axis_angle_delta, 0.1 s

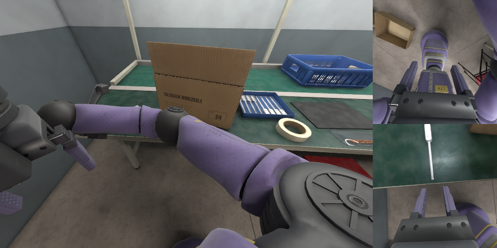R 529 -66 79, 47 -42 -77, -68 -73 -2, 32. L 305 32 215, 0 0 -100, 0 -100 0, 68. Camera 142 -54 377, 55 -48 -69, -66 -75 0

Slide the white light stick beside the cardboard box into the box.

right position: 0.0 0.0 -0.6; rotation: -0.76 -0.40 -0.51 0.1
left position: -0.1 0.1 -0.6
